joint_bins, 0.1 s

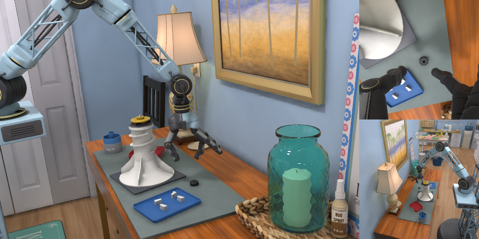R joints 40 45 11 101 -15 34 6, 632 -391 894, 1 0 -100, 89 -45 1, 56, tips 0 -41 176, 30 125 157, 0 39 178, -30 125 157. Torso joints 562. Camera -22 -1596 1414, 45 85 -26, 87 -49 -8

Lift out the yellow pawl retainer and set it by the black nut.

132 118 135 134 127 133 127 127 128 125 128 128 128 128 128 131 128 128 128 128 128
